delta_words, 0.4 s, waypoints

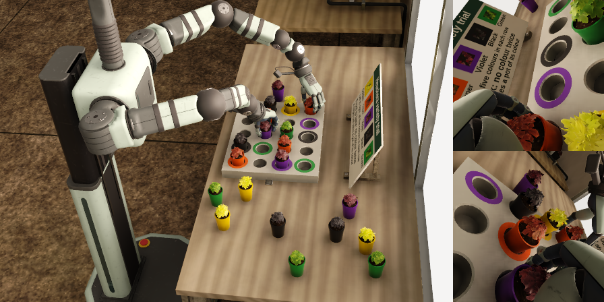R 29 1317 1641, 1 100 0, 65 0 76, 38, tips 13 14 104, 18 65 105, 3 65 105, -11 60 102. L 198 1315 1761, 0 100 0, -58 0 81, 39, tips 13 -14 105, 18 -65 105, 3 -65 105, -10 -59 102. Base. Camera 1370, -5 65 76, 100 8 0

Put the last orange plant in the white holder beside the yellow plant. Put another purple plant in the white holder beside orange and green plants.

R down 3 near 1 tipaway 0 open 2t500499500i500501500m500501500r500500500 L down 1 open 2t500501500i500499500m500499500r500500500 B500500500
